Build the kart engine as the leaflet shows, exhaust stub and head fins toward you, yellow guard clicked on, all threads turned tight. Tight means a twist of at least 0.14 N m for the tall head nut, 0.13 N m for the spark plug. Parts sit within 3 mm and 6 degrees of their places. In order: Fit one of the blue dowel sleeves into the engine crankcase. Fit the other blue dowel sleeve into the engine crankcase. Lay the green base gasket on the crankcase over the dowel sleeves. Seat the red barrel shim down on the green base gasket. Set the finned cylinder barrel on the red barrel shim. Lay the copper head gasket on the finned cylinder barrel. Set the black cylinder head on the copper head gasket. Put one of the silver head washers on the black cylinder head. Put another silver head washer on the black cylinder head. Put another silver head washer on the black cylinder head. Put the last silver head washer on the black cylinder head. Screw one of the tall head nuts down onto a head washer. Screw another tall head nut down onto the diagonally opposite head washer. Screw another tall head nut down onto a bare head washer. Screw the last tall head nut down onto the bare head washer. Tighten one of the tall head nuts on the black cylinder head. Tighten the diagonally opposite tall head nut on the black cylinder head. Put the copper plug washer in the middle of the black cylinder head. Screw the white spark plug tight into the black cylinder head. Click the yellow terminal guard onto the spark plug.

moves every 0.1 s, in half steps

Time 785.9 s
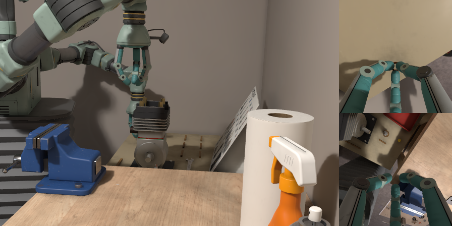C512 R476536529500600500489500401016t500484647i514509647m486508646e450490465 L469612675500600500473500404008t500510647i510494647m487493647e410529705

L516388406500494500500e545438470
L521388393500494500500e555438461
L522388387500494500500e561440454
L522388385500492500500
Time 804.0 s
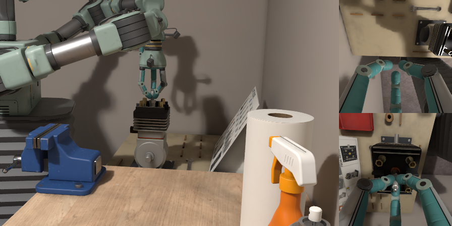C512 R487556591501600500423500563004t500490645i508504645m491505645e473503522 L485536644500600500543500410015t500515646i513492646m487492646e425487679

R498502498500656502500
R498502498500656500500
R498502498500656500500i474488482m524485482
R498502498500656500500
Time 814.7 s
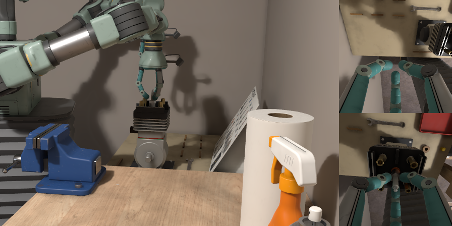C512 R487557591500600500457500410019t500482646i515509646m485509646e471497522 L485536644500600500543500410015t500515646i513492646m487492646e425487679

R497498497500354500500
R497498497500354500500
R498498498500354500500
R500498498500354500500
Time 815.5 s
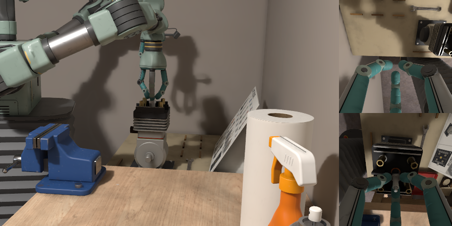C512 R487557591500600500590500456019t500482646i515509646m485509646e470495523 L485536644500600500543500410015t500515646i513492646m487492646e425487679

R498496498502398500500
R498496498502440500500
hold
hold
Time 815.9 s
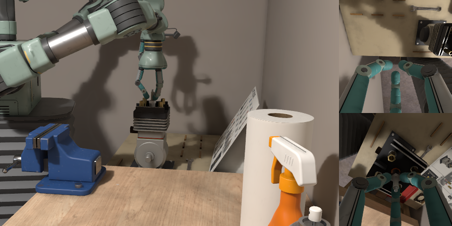C512 R487557591500600500600500499019t500482646i515509646m485509646e469494523 L485536644500600500543500410015t500515646i513492646m487492646e425487679

hold
hold
R499498496500502500500t500504500i496498500m504498500
R499498496500504500500
R499498496500508500500t500504500i496498500m504497500
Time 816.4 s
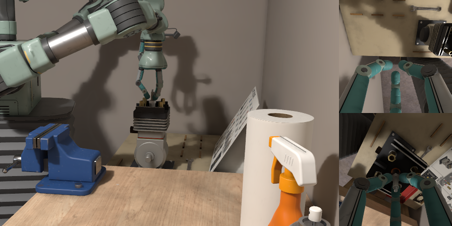C512 R487557591500600500600500499014t500485646i513508647m487508646e469494523 L485536644500600500543500410015t500515646i513492646m487492646e425487679

R498498498500512500500t500504500i496497500m504497500
R498498498500524500500t500502499i497498498m503498498
R498498498500540500500t500511495i486492492m513492492e505512505
R498498498500572500500t500517490i479488485m521488485
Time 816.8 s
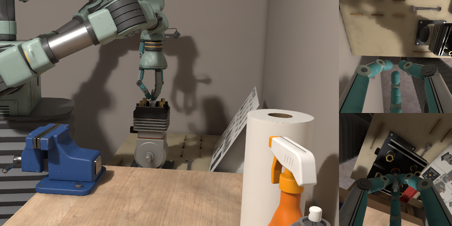C512 R487557591500600500599500489007t500489646i510506646m491506645e469494523 L485536644500600500543500410015t500515646i513492646m487492646e425487679

R497496497500604500500
R497496497500628500500t500515491m518489487
R498496498500640500500t500514492m517489488
R498496498500644500500
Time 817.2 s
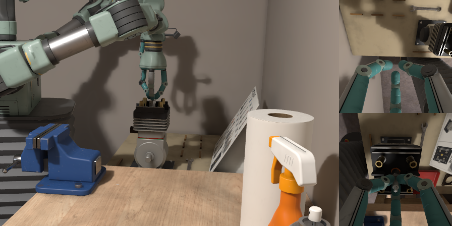C512 R487557591500600500576500435005t500490645i509505645m492505645e470496523 L485536644500600500543500410015t500515646i513492646m487492646e425487679

R498496498500646500500
R498496498500646500500
R500496498500646500500
R500496498500646498500
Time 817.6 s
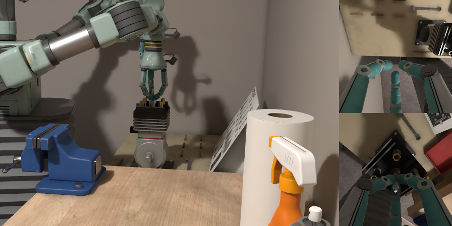C512 R487557591499600500508500400005t500490645i509505645m492505645e471497523 L485536644500600500543500410015t500515646i513492646m487492646e425487679

R499496496500646498500
R499496496500646498500t500515491i480489486m517488487e507516503
R499494496500644500500t500517489i477488483m520486484
R499494496500644500500t500519488i475486481m522485482
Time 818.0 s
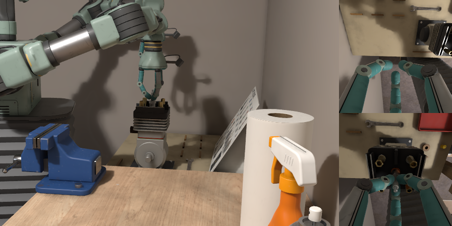C512 R487557591500600500436500423004t500490645i509505645m492505645e471499522 L485536644500600500543500410015t500515646i513492646m487492646e425487679

R499494496500646500500t500520487i474485479m524484480
R497494497500646500500t500521487i473485479
R497494497500646500500
R497494497500646500500
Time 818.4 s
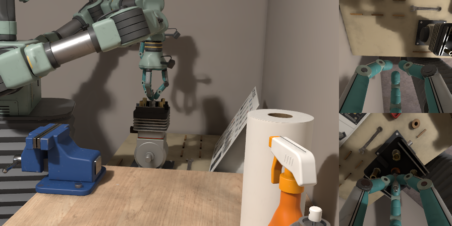C512 R487557591500600500401500490004t500490645i509505645m492505645e472500522 L485536644500600500543500410015t500515646i513492646m487492646e425487679

R497494497500646500500t500516491i479488485m518487486
R497494497500646500500t500516490m519487485
R497494497500644500500t500515491i480489486m518488487
R497494497500644500500e509526504
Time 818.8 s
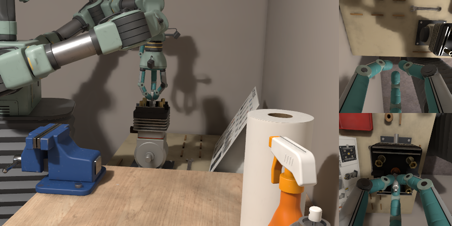C512 R487557591500600500422500563004t500490645i509505645m492505645e473503522 L485536644500600500543500410015t500515646i513492646m487492646e425487679

R497494497500646500500t500517489i478487483m520486484
R497494497500646500500t500514492i481489487m516488488
R497494497500646500500
R497494497500644500500t500515491i480489486m517488487
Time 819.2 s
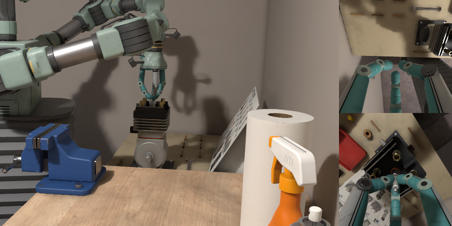C512 R487557591500600500488500599005t500490645i509505646m492505645e474506522 L485536644500600500543500410015t500515646i513492646m487492646e425487679

R497494497500638500500t500514492i481489487m516488489
R497494497500602500500
R497494497500560500500
hold
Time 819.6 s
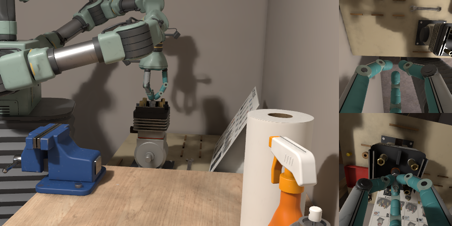C512 R487557591500600500547500588005t500490645i509505646m492505645e475509522 L485536644500600500543500410015t500515646i513492646m487492646e425487679

Ri481490487m515489489
Ri482490487
Rt500513492i482490488
Rt500507496i490495494m508494495
R497494497500496500500t500500501i499500500m501500500
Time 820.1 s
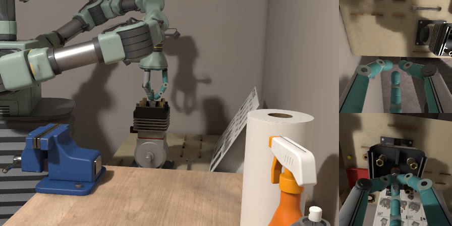C512 R488557591500600500550500587006t500489645i510506646m491505646e475509522 L485536644500600500543500410015t500515646i513492646m487492646e425487679

R497494497500486500500t500499500i501501500m499501500
R497496497500472500500t500498500i502501500m498501500
R498498498500444500500t500497499i503501499m497501499
R498498498500410500500
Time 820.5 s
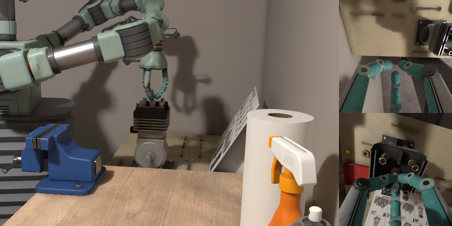C512 R487557591500600500534500594012t500486646i512507646m489507646e475508522 L485536644500600500543500410015t500515646i513492646m487492646e425487679

R498498498500380500500
R497498497500364500500t500498501i502501501m497501501
R497498497500358500500t500498501m497501501
R497498497500356500500t500498501
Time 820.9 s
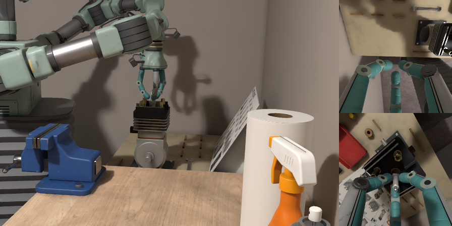C512 R487557591500600500465500594017t500484646i514508646m486508646e474505522 L485536644500600500543500410015t500515646i513492646m487492646e425487679

R497498497500354500500i501501500
R498498498502354500500t500499500i501501500m499501500
R498496498502354500500t500499500
R498498498500354500500
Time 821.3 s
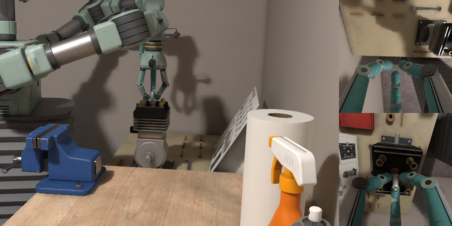C512 R487557591500600500409500542019t500482646i515509646m485509646e473502522 L485536644500600500543500410015t500515646i513492646m487492646e425487679

R497496497500354500500
R497498497500354500500
R498496498500354500500
R497498497500354500500
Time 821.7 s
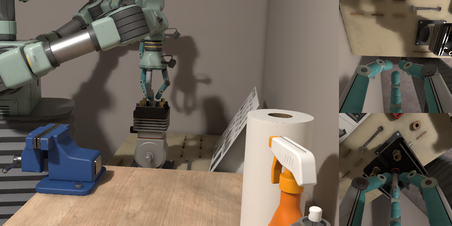C512 R487557591500600499406500466020t500482646i515509646m485509646e472499522 L485536644500600500543500410015t500515646i513492646m487492646e425487679

R498496498500354500500
R499498496500354500500
R497498497500354500500
R500498498500354500500
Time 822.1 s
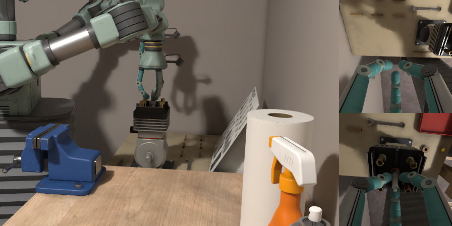C512 R487557591500600499457500410020t500482646i515509646m485509646e471497523 L485536644500600500543500410015t500515646i513492646m487492646e425487679

R498496498500356502500
R498498498500356502500
R498498498500354502500
R497498497502354500500
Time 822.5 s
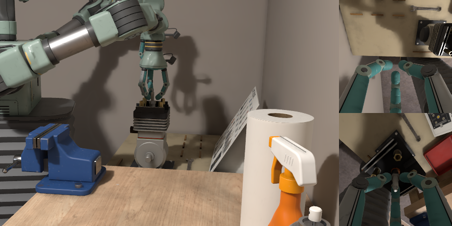C512 R487557591500600499533499406020t500482646i515509646m485509646e470496523 L485536644500600500543500410015t500515646i513492646m487492646e425487679

R497498497502354500500
R497498497502354500500
R499498496500354500500
R498496498500354500500
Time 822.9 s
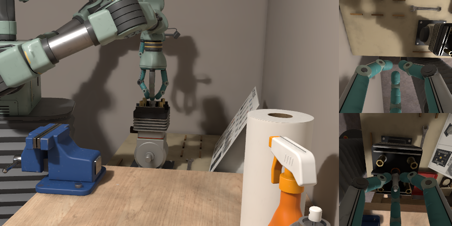C512 R487557591500600500590500456020t500482646i515509646m485509646e470495523 L485536644500600500543500410015t500515646i513492646m487492646e425487679

R498496498500378500500
R498496498500420500500
R497498497500460500500
hold
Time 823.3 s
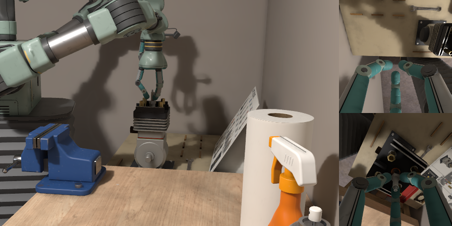C512 R487557591500600500600500499020t500482646i515509646m485509646e469494523 L485536644500600500543500410015t500515646i513492646m487492646e425487679

hold
hold
Rt500504500i497498500m503498500
R500498498500502500500t500505500i496498500
R500498498500506500500t500505500i496498500m503498500
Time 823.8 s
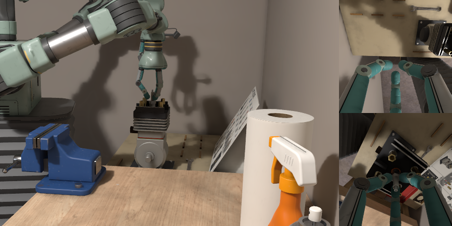C512 R487557591500600500600500500015t500485646i514508647m486508646e469494523 L485536644500600500543500410015t500515646i513492646m487492646e425487679

R498498498500512500500t500505500i496498500m504498500
R497498497500524500500t500503500i496498500e504512501
R497498497500542500500t500501500i499499500m500501500
R499498496500574500500t500507496i490494494m508495495
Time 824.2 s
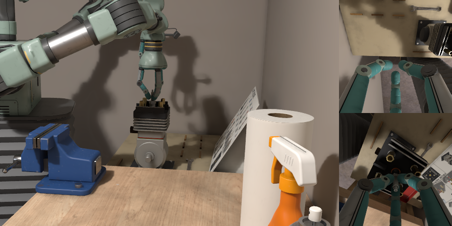C512 R487557591500600500599500489009t500488647i511506647m489507646e469495523 L485536644500600500543500410015t500515646i513492646m487492646e425487679

R500498498500606500500t500514492i482490488m516490489
R500496498500628500500t500511493i485492490m512492492
R498496498500640498500m511493493
R497496497500644498500t500511494i485493491m512492493
